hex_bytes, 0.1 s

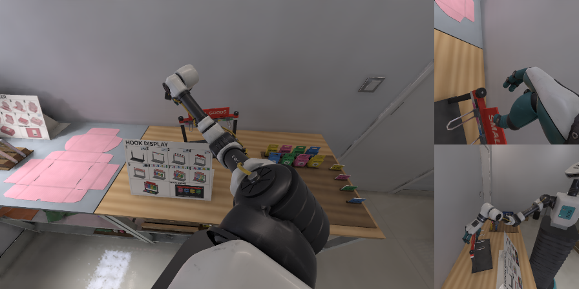R -180 406 677, 12 96 25, -77 -7 63, 58, tips 15 11 125, 24 84 125, 6 83 125, -10 40 65, -21 39 59. Base. Head -56 46. Camera 733, 0 72 69, 100 0 0

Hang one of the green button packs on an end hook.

8047BE7FA7A77F26EA5C580080080080080C800800800800800800800800800800800800800800800
